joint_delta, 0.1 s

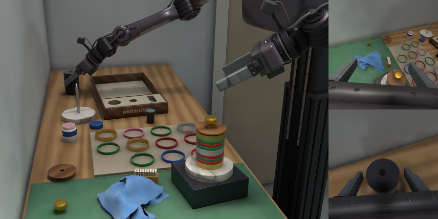R joints 20 53 -29 57 -13 -21 -108, 613 -609 66, 67 -36 -65, -47 -88 0, 88. L joints -20 47 43 122 -74 2 -123, 459 331 323, 67 -51 -54, -61 -79 -1, 110. Torso joints 822. Base. Camera 922 1054 587, -37 -85 -37, -91 40 0

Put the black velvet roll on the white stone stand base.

R532474485445508521477500 B500500500
